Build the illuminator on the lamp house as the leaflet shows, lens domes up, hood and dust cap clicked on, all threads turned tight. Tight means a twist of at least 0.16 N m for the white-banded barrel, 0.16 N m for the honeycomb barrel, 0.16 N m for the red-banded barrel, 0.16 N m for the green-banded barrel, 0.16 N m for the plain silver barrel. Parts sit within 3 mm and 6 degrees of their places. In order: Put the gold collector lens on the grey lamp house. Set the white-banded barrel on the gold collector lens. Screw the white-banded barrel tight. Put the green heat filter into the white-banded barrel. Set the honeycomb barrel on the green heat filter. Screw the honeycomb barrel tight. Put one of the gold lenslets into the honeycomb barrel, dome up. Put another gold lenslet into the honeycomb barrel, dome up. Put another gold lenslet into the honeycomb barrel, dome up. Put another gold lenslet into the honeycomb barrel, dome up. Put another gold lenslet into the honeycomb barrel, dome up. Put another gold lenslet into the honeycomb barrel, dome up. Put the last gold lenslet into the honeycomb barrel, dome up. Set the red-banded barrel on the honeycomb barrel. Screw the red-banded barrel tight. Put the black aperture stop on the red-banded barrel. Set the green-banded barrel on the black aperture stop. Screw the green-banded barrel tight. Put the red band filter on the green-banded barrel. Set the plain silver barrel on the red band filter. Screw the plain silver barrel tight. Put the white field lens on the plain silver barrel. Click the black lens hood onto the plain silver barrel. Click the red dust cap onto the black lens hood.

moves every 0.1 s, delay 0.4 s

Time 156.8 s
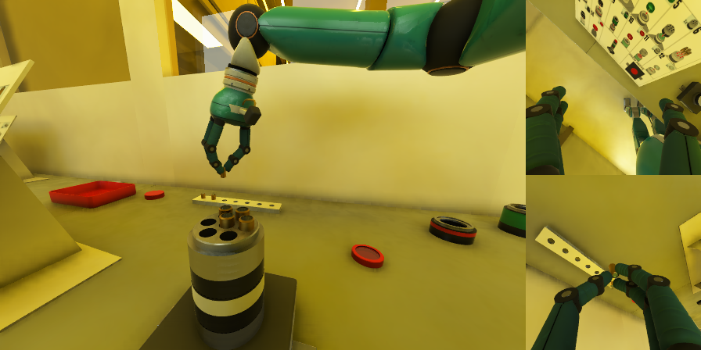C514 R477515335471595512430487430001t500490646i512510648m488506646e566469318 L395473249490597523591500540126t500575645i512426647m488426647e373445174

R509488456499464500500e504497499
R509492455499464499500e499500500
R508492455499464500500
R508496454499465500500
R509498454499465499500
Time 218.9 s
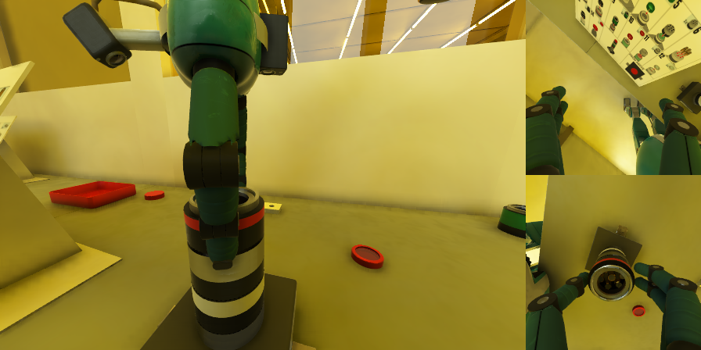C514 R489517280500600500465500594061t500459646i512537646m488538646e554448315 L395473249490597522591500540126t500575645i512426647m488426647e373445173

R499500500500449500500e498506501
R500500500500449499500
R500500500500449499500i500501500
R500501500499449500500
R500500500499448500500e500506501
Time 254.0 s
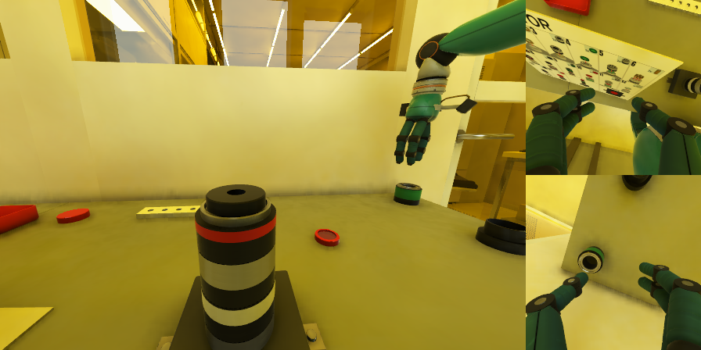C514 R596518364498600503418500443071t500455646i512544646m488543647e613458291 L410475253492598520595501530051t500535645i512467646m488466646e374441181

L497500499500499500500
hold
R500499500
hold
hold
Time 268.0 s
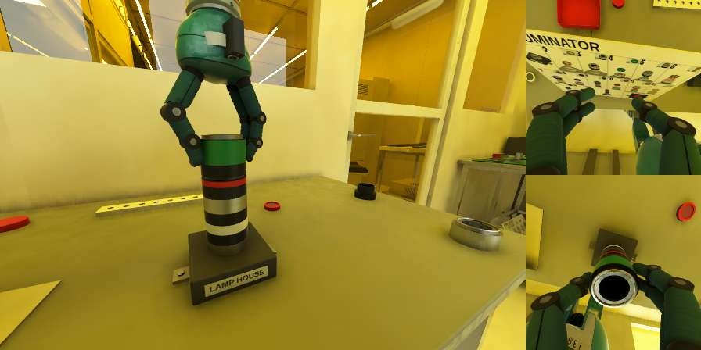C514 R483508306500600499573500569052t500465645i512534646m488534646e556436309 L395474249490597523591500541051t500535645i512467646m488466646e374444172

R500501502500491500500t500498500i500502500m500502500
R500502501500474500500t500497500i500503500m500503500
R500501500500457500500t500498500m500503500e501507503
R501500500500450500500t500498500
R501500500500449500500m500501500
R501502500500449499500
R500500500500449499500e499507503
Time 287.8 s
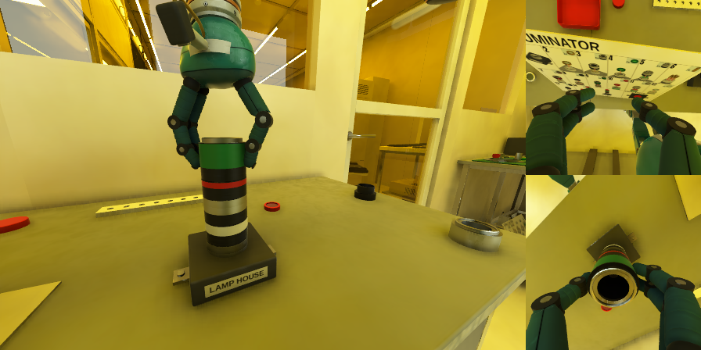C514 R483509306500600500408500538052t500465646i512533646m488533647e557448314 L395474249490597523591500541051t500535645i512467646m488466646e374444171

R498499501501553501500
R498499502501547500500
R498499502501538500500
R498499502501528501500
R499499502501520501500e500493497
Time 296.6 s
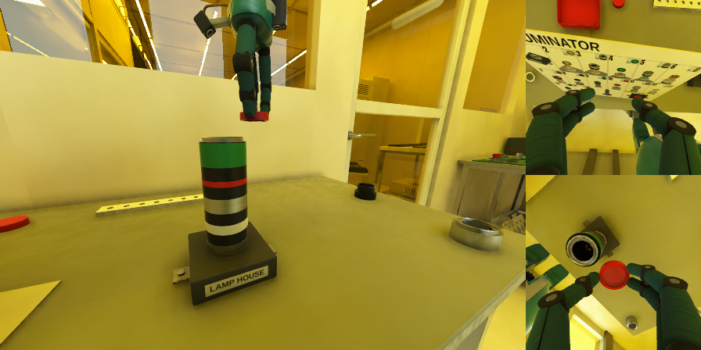C514 R492492314500600500513500599037t500473645i512526646m488526647e567436308 L395474249490597523591500541051t500535645i512467646m488466646e374444172

R500500500499500500500
hold
hold
R492504500
R485508500
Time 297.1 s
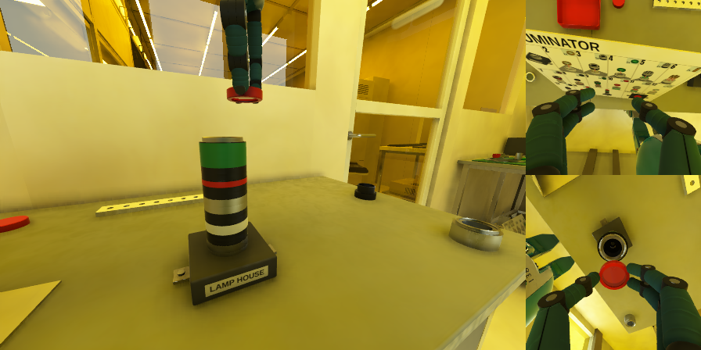C514 R491488305500600500503500600037t500473645i512526646m488526647e565433307 L395474249490597523591500541051t500535645i512467646m488466646e374444172

R485512500e485501502
R487513500
R490515500
R495517500
R498514499
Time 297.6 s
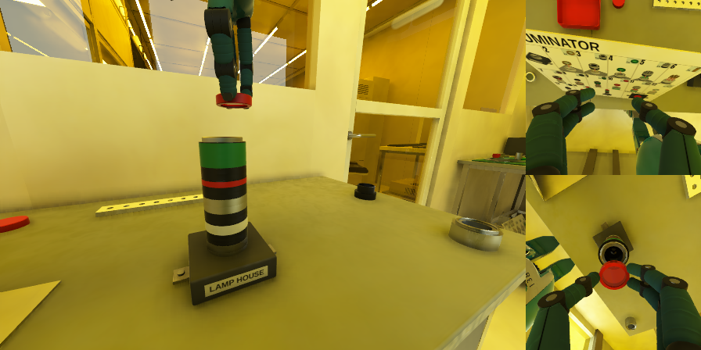C514 R486491305500600499503501600037t500473645i512526646m488526647e560434308 L395474249490597523591500541051t500535645i512467646m488466646e374444171

R499510500
R500507500
R500505500
hold
hold
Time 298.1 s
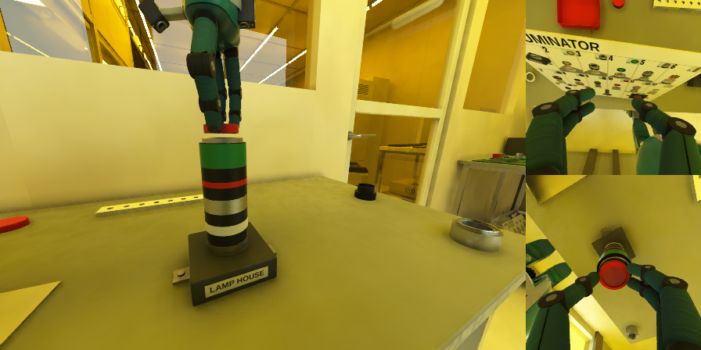C514 R483499305500600500503500600037t500473645i512526646m488526647e557437310 L395474249490597523591500541051t500535645i512467646m488466646e374444171

R500500500500500500500
hold
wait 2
Rt500508498i500495499m500494499
Rt500503499i500498500m500498500
Rt500499500i500501500m500501500
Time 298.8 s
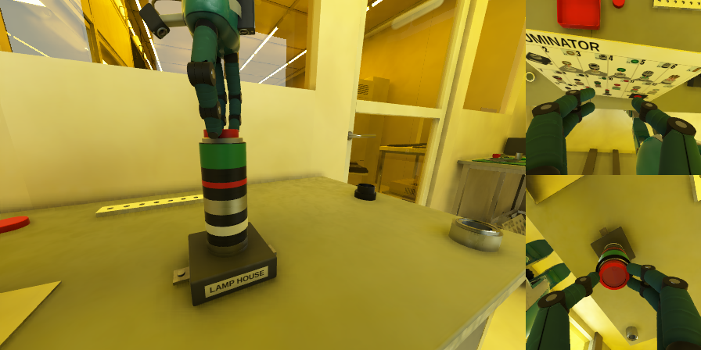C514 R483499305500600500503500600036t500473645i512526646m488526646e557437310 L395474249490597523591500541051t500535645i512467646m488466646e374444171

Rt500498500i500502500m500502500
Rt500497500i500503500m500503500
Rt500496500i500504500m500504500
Rt500495500i500505500m500505500
Rt500496500
Ri500503500
hold
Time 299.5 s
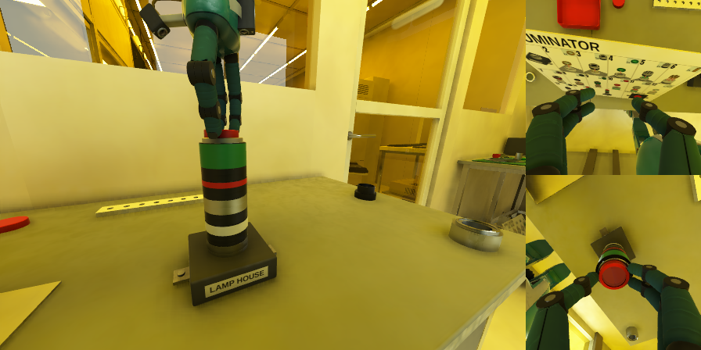C514 R483499305500600500503500600042t500470645i512529646m488529646e557437310 L395474249490597523591500541051t500535645i512467646m488466646e374444171

Rm500501500
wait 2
R500493500t500493500i500507500m500507500
R504487500t500490500i500511500m500510500
R522491502500499500500
R541501505499497500500
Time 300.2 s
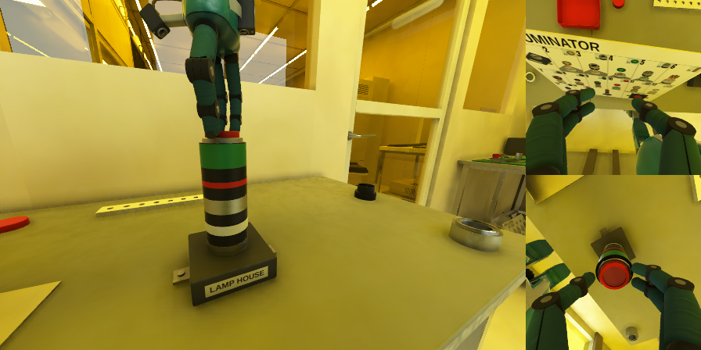C514 R483499305500600500503500600051t500465645i512533646m488534646e557437310 L395474249490597523591500541051t500535645i512467646m488466646e374444171

R549508507499496500500i500502500
R549512507500497500500t500499500e547507491
R547513506500497499500m500501500
R547514506500497499500
R548516506500497499500
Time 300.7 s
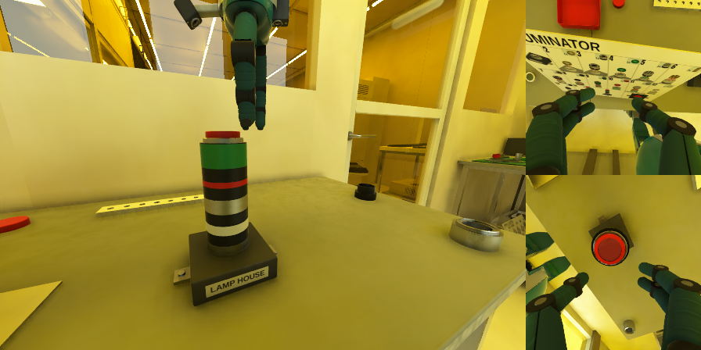C514 R498498307500600500500500600070t500456645i512544646m488543646e572438308 L395474249490597523591500541051t500535645i512467646m488466646e374444171

R548516506500497500500
R548515506499496500500
R548515507499496499500
R547516506500497499500
R547517506500497500500
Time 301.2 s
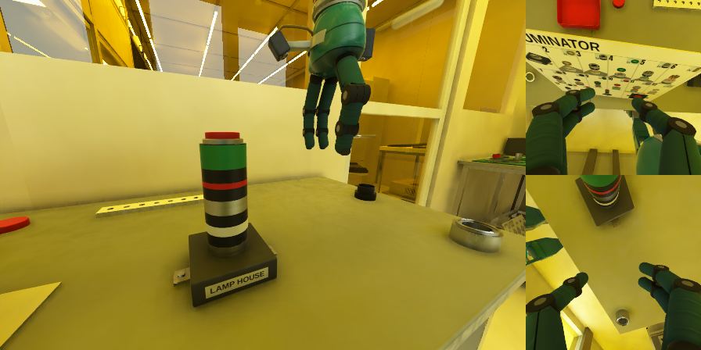C514 R524506311500600500494500600071t500455645i512544646m488544646e598444299 L395475249490597523591500541051t500535645i512467646m488466646e374444171

R547516506500497500500
R547516506500497499500
R547516506500497500500
R547517506500497500500
R547517506500497499500e516505471
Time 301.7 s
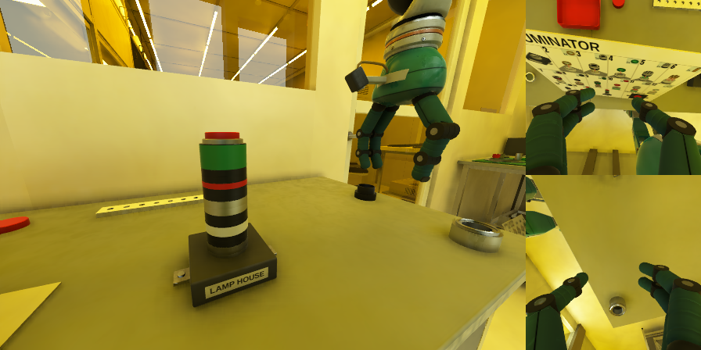C514 R551515314500600500488500599071t500455645i512544646m488544646e618449282 L395475249490597523591500541051t500535645i512467646m488466646e374444171

R547517506500497499500
R546516507500497500500
R545516505500497500500
R535513504500497500500
R523508503
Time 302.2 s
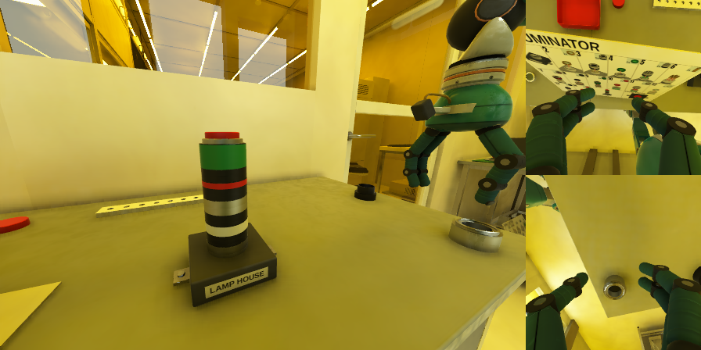C514 R577524318500600499482501598071t500455645i512544646m488544646e628452266 L395474249490597523591500541051t500535645i512467646m488466646e374444171

R511503502
hold
R500500500
hold
hold
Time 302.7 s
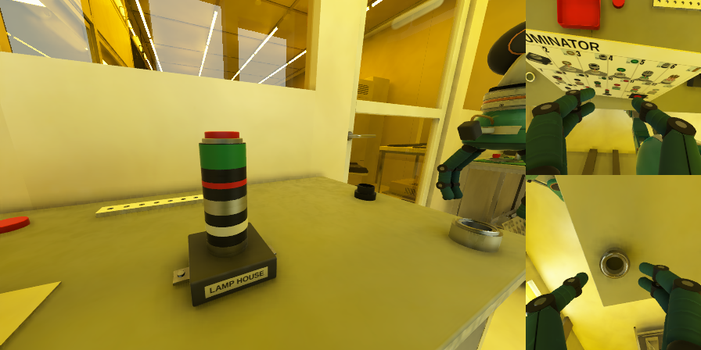C514 R593530320500600499478501598071t500455645i512544646m488544646e630451259 L395474249490597523591500541051t500535645i512467646m488466646e374444171

R498508500
R497516500
R498519500501499499500
R499518500
R500518500
R500518500
R500514500
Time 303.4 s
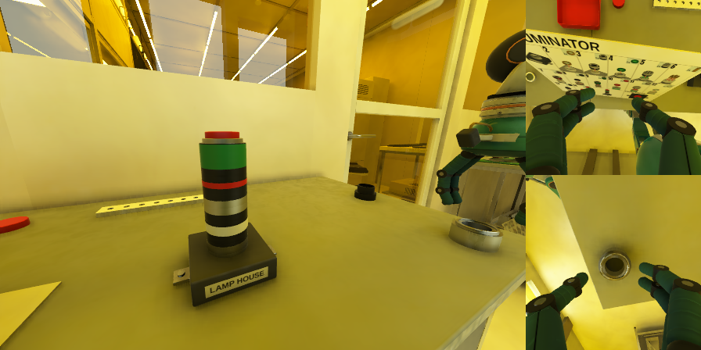C514 R593535320500600499478501597071t500455645i512544646m488544646e629451261 L395474249490597523591500541051t500535645i512467646m488466646e374444171

R500510500
R500507500
R500505500
hold
hold
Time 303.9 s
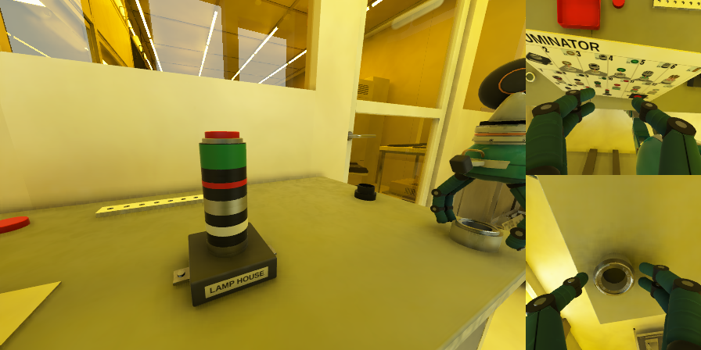C514 R593543320501600500477500597071t500455645i512544646m488544646e628452264 L395474249490597523591500541051t500535645i512467646m488466646e374444171

R500500500
hold
Rt500504500i500496500m500496500
Rt500512500i500488500m500488500
Rt500512500i500488500m500488500
Rt500501500i500499500m500499500
Rt500505499i500496500m500496500
Rt500512498i500492499m500491499
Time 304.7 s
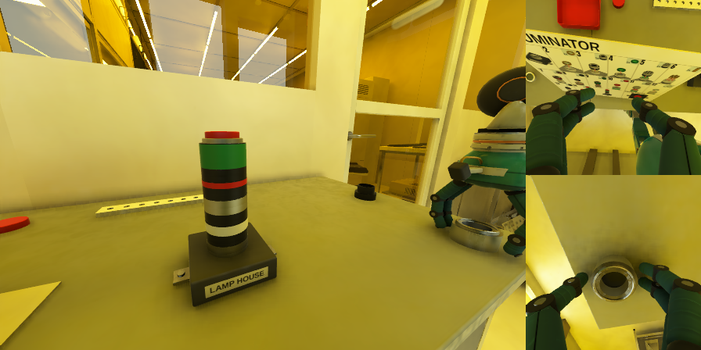C514 R593545320501600500477500597068t500457645i512542646m488542646e628452265 L395474249490597523591500541051t500535645i512467646m488466646e374444171

Rt500517496i500488498m500487498
hold
Rt500516496i500487497m500486497
Ri500487498
hold
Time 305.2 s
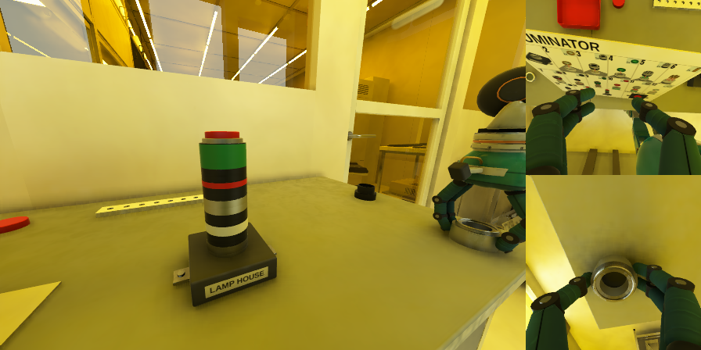C514 R593545320501600500477500597052t500466645i512534647m488535647e628452265 L395474249490597523591500541051t500535645i512467646m488466646e374444171

R500498500
R499491500500498500500
R495482500500495500500e503502493
R481473498500485500500
R467466497500475500500
R460465497500471500500
R458468496499471500500
R457470496499471500500
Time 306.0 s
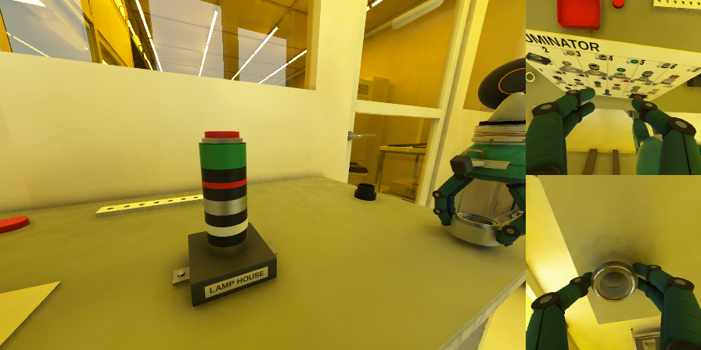C514 R591540320501600500471500596052t500466645i512534647m488535646e629452263 L395474249490597523591500541051t500535645i512467646m488466646e374444172

R456471496500471501500
R455472496500471501500
R454473496499471500500
R454474496499471500500
R453474496500471500500e473489531
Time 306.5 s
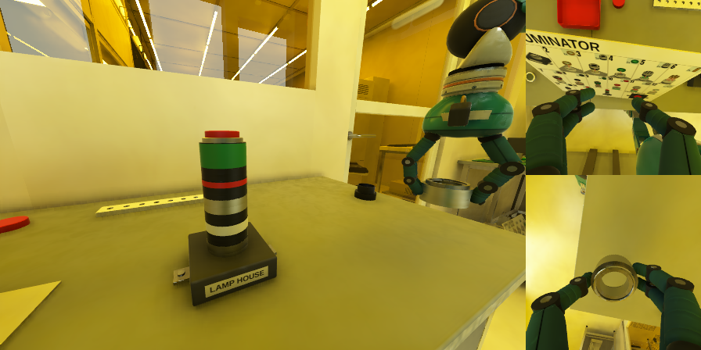C514 R568522318500600501425500566052t500466645i512534647m488535646e624451272 L395474249490597523591500541051t500535645i512467646m488466646e374444171

R453475496500471500500e469486530
R453475496500471500500
R453477496499471500500
R452478496499471500500
R452479496500471500500
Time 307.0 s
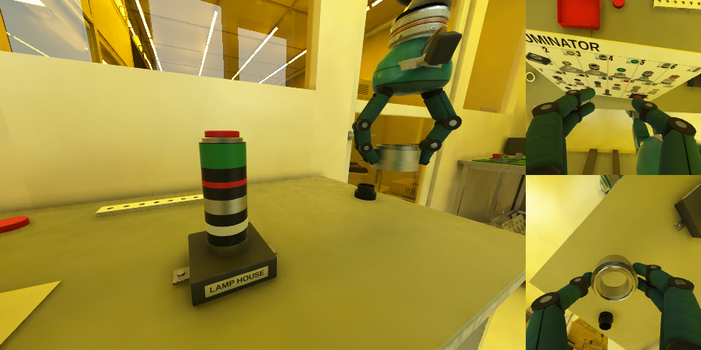C514 R545508315500600501402500521052t500466645i512534647m488535646e614447286 L395474249490597523591500541051t500535645i512467646m488466646e374444171

R451479495500472501500e456488519
R450480495500471501500e454488516
R451482495500471500500e452491514
R450484496500471500500e451494512
R449485496500471500500e450495508
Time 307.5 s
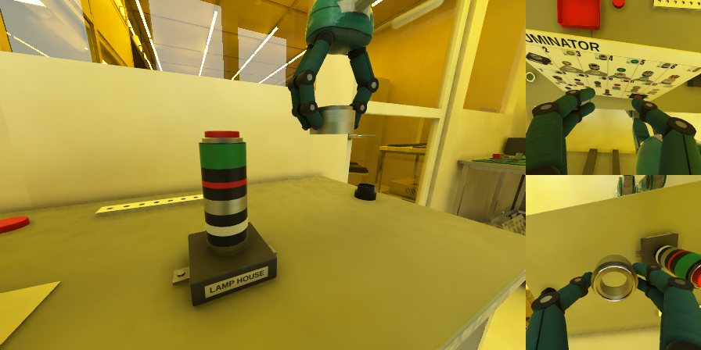C514 R516494313500600500408500460052t500466645i512534647m488535646e587439304 L395474249490597523591500541051t500535645i512467646m488466646e374444171

R449488495500471500500e449497505
R451492494500472500500e451499502
R463499496500478501500
R478505498500486501500
R490504500
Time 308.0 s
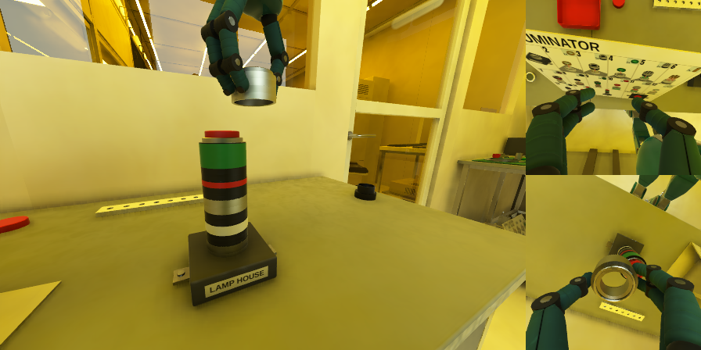C514 R488485310500600500444500417052t500466645i512534647m488535646e559436309 L395474249490597523591500541051t500535645i512467646m488466646e374444171

hold
hold
R501500500500500500500
hold
R500499500
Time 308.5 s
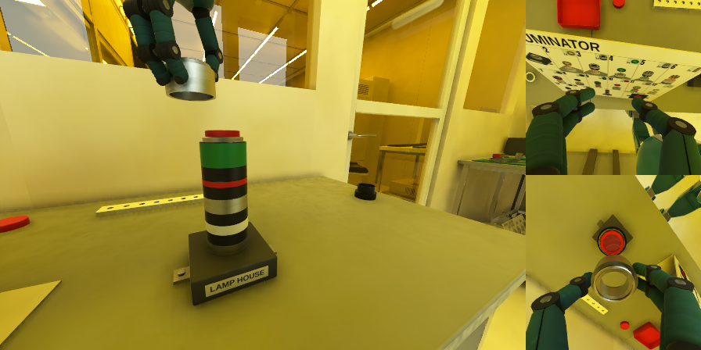C514 R474485309500600500470500405052t500466645i512534647m488535646e547437310 L395474249490597523591500541051t500535645i512467646m488466646e374444171

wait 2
R509504497
R518508495
R521512495
R518515496
R512518497
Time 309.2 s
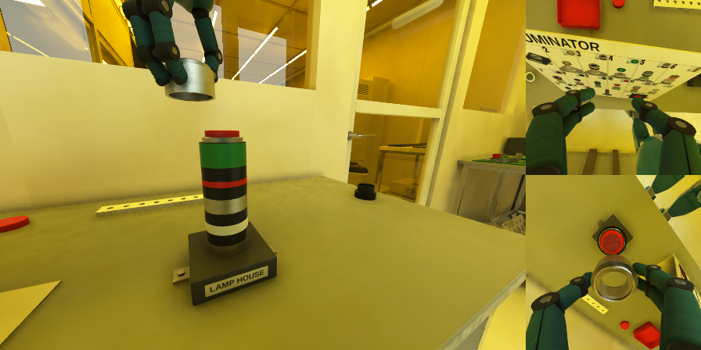C514 R475486308500600500470500405052t500466645i512534647m488535646e549437310 L395474249490597523591500541051t500535645i512467646m488466646e374444172

R506520498e509505502
R503517499
R501511500
R500507500
R500504500
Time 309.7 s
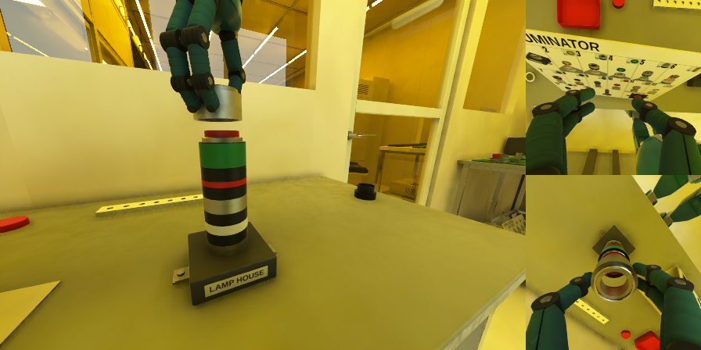C514 R483495306500600500470500405052t500466645i512534647m488535646e557441311 L395474249490597523591500541051t500535645i512467646m488466646e374444171

hold
hold
R499502500500522500500t500517497i500487497m500486498
R499502500500545500500t500518496i500486497m500485497
R499502501501554500500e501490496
R499502501501555500500
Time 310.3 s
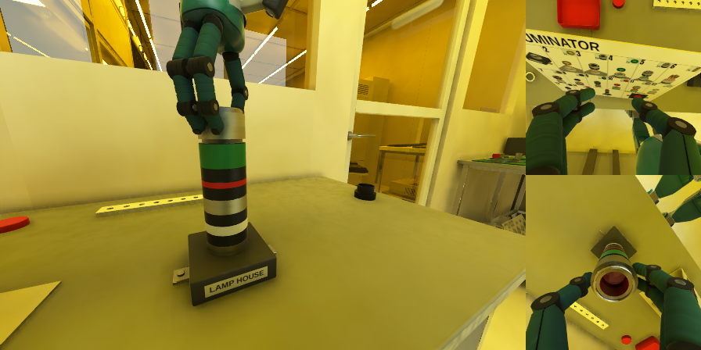C514 R484498306500600500470500405052t500465645i512534647m488535646e558442312 L395474249490597523591500541051t500535645i512467646m488466646e374444172

R499502501500555500500e500489495
R500502502500554500500
R500502502500554500500
R500502502500555500500e499489495
R500502502501555500500
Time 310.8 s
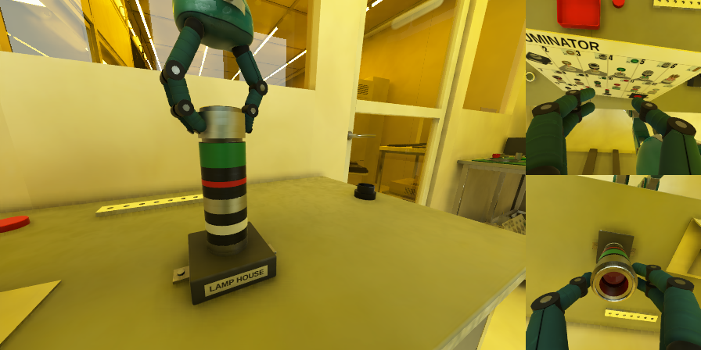C514 R483498306500600500409500459051t500465645i512533646m488534646e558437310 L395474249490597523591500541051t500535645i512467646m488466646e374444172

R500502502501555500500
R500501502500555500500
R501501502500555500500e500488493
R501501502501555500500
R501502502501555500500
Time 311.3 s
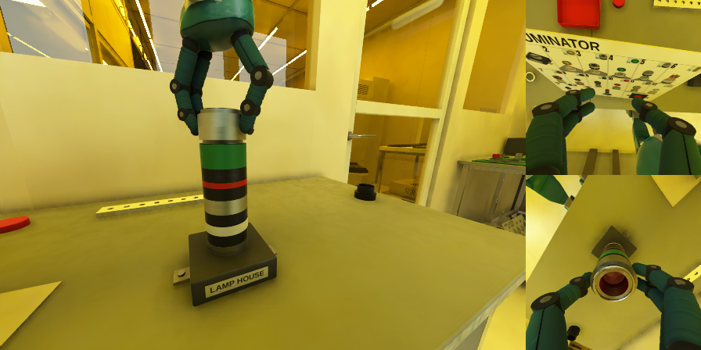C514 R483499306500600500418500557051t500465645i512533646m488534646e557432307 L395474249490597523591500541051t500535645i512467646m488466646e374444172

R501501502501555500500e497488492
R501501502501555500500
R502501502501555500500e498487491
R502501501500551500500
R502501501500531500500
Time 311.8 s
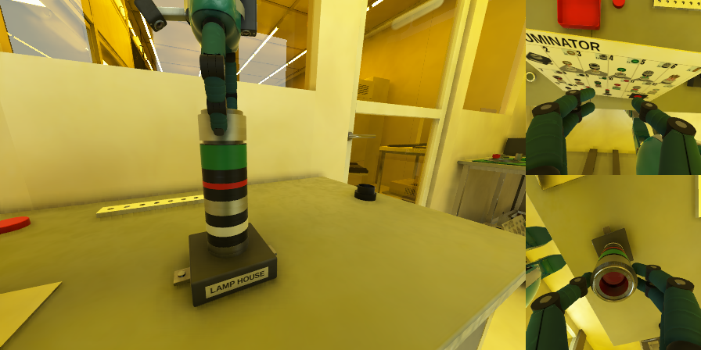C514 R483499306500600500508500600051t500465645i512533646m488534646e556426304 L395474249490597523591500541051t500535645i512467646m488466646e374445172

hold
R501501501501502499500
hold
hold
R500500500500500500500
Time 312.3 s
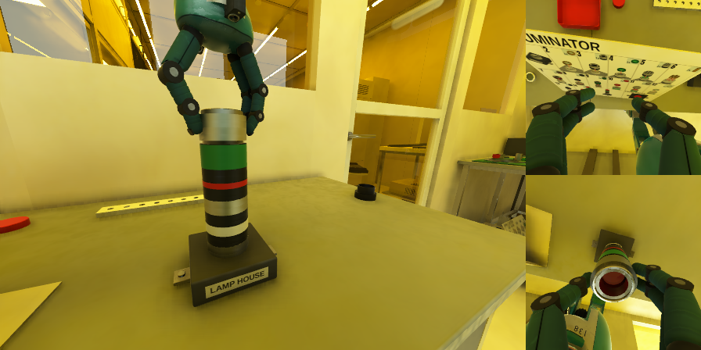C514 R483499306499600499576501565051t500465645i512533646m488534646e556422301 L395474249490597523591500541051t500535645i512467646m488466646e374444171

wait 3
R501501501t500516497i500489498m500488498
R502502501t500507499i500495499m500495499
R502502501500497499500t500499500i500501500m500501500
R502502501500491499500t500498500i500502500m500502500
R502503501500473499500t500498500i500504500m500504500
R502502501500455500500t500498500i500504500m500504500
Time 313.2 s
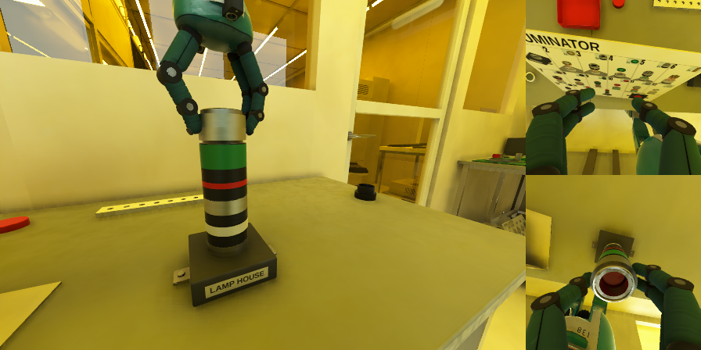C514 R483499306499600500576501564052t500465645i512533646m488534646e555422300 L395474249490597523591500541051t500535645i512467646m488466646e374444171

R501500500500447500500m500503500e503509506
R500500500500446500500m500501500
R500500500500446500500
R500500500500446500500i500501500
R500500500500445499500e500510506
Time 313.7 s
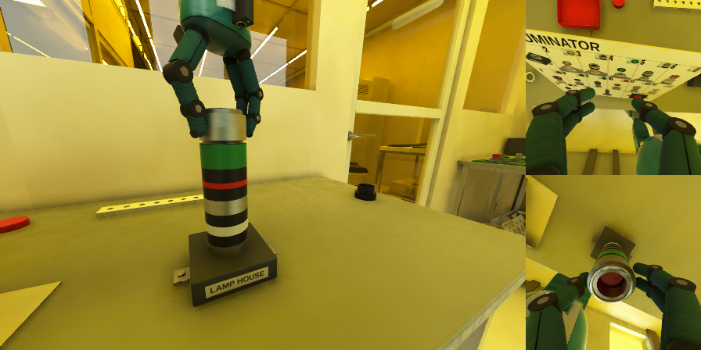C514 R484499306500600500536500593060t500460645i512537646m488538646e557426303 L395474249490597523591500541051t500535645i512467646m488466646e374444171

R500500500500446499500
R499500500499446500500e500509506
R499500500499445500500
R500500500500445500500
R500501500500446499500e500510505
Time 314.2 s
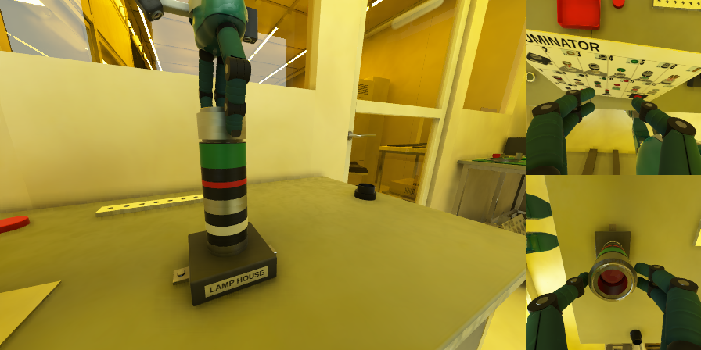C514 R484499306500600500446500584061t500460645i512538646m488538646e558431307 L395474249490597523591500541051t500535645i512467646m488466646e374444171

R500500500500446499500
R500500499500445500500e500509504
R500501500499445500500
R500500500499446500500e500510504
R500500500500446500500
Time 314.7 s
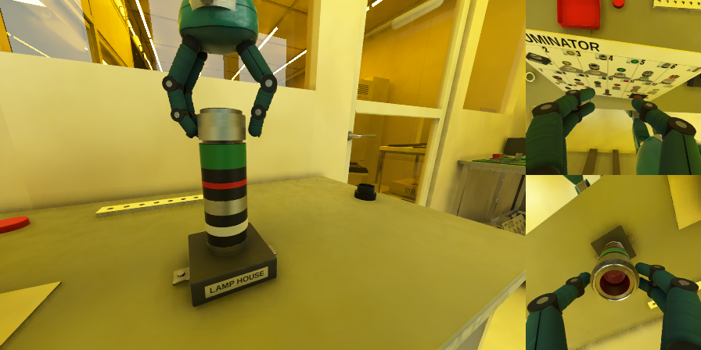C514 R484499306500600500401500485061t500460645i512538646m488538646e558438310 L395474249490597523591500541051t500535645i512467646m488466646e374444171

R500500500500445500500e500507503
R500501500500445499500
R500500500500446500500
R500499500500446500500e499507502
R500501500500445500500
